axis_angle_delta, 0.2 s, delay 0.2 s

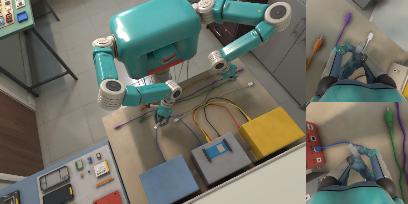R 404 -159 60, 27 -50 -82, -40 72 -57, 0, tips 0 24 80, 12 0 123, 0 -5 97, -12 0 123. L 323 319 69, 12 56 -82, 17 80 58, 0, tips 0 -24 80, 14 0 123, 0 5 97, -9 0 121. Base. Camera 774 -205 1021, -46 6 -89, 36 92 -13

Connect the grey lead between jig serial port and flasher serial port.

right position: 0.3 -2.6 1.6; rotation: -0.01 -0.04 1.00 10.1; thumb: 0.0 0.0 0.5; index: -1.5 0.0 -0.9; middle: 0.0 -0.7 -1.2; ring: 1.5 0.0 -0.8
left position: -0.3 -7.4 1.7; rotation: 0.00 0.00 -1.00 16.7; thumb: 0.0 0.0 0.5; index: -1.4 0.0 -0.7; middle: 0.0 0.7 -1.2; ring: 1.4 0.0 -0.8
base: 0.0 0.0 0.0
